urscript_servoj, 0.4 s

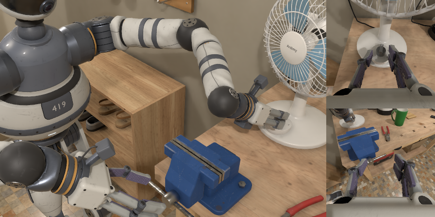R joints 119 42 78 86 129 41 -32, 543 -67 1014, 39 73 -57, 89 -46 0, 70. L joints 114 28 69 70 56 109 121, 532 384 952, 12 83 -54, 99 -9 8, 42. Torso joints 429. Camera 879 -339 1532, -59 55 -60, 68 73 0
servoj([2.0822, 0.7386, 1.3684, 1.4986, 2.2431, 0.7093, -0.5503]) # right
rq_move(107) # right
servoj([1.9955, 0.4921, 1.2011, 1.2189, 0.9704, 1.9015, 2.1112]) # left
rq_move(167) # left
set_torso([0.429])

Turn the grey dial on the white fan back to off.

servoj([2.0803, 0.7377, 1.3683, 1.4968, 2.2438, 0.7088, -0.5515]) # right
servoj([2.1875, 0.3746, 1.0454, 1.3480, 1.2529, 1.8822, 2.1368]) # left
rq_move(107) # left
